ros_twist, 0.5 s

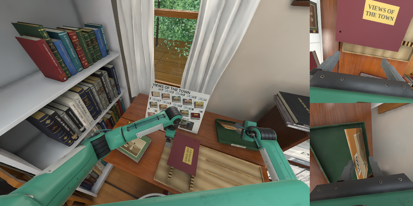R 504 -600 114, 64 -23 -73, 68 -26 68, 41. L 478 -131 117, -4 -6 -100, -89 46 1, 110. Base. Head -6 45. Camera 137 17 775, 70 -9 -71, -10 -99 2

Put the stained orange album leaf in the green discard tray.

right_twist: {linear: {x: -0.037, y: 0.016, z: -0.109}, angular: {x: 0.18, y: 0.49, z: 0.00}}
right_gripper: {position: 0.041}
left_twist: {linear: {x: 0.000, y: 0.000, z: 0.000}, angular: {x: 0.00, y: 0.00, z: 0.00}}
left_gripper: {position: 0.110}
cmd_vel: {linear: {x: 0.000, y: 0.000}, angular: {z: 0.000}}
head: {pan: 0.00, tilt: 0.00}
